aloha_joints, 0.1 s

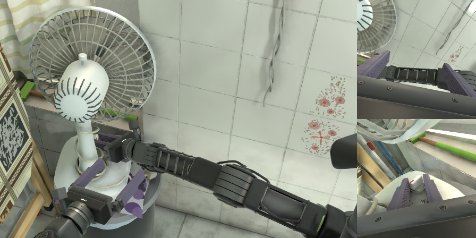R joints -38 87 -49 59 164 18 58, 843 73 474, 88 28 -38, 23 -96 -18, 30. L joints 97 4 70 114 66 79 73, 486 192 789, 41 -91 -7, -88 -41 25, 110. Torso joints 137. Camera -283 593 1928, 54 -40 -74, -58 -81 2
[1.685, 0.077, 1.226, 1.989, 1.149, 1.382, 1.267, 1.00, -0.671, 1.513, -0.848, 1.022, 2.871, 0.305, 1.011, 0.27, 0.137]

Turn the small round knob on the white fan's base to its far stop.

[1.685, 0.077, 1.226, 1.989, 1.149, 1.382, 1.266, 1.00, -0.669, 1.509, -0.843, 1.023, 2.859, 0.301, 1.013, 0.41, 0.137]
